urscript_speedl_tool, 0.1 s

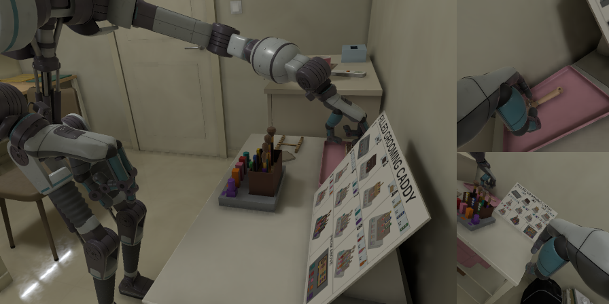R -232 315 489, 22 97 -2, 97 -22 -10, 13, tips 21 34 153, 23 82 155, 9 55 93. L 352 445 920, 1 100 2, -95 0 32, 14, tips 24 -34 133, 26 -83 135, 9 -54 93. Base. Camera 528, -3 44 90, 100 7 0

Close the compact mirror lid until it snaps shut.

speedl(in_tool([0.000, 0.000, 0.000, 0.00, 0.00, 0.00]), a=5) # right
rq_move(226) # right
set_thumb([0.000, 0.000, 0.000]) # right
set_index([0.000, 0.000, 0.000]) # right
set_middle([0.000, 0.000, 0.000]) # right
speedl(in_tool([0.000, 0.000, 0.000, 0.00, 0.00, 0.00]), a=5) # left
rq_move(221) # left
set_thumb([0.000, 0.014, 0.031]) # left
set_index([-0.006, -0.032, 0.041]) # left
set_middle([0.000, 0.000, 0.000]) # left
set_base([0.000, 0.000, 0.00])
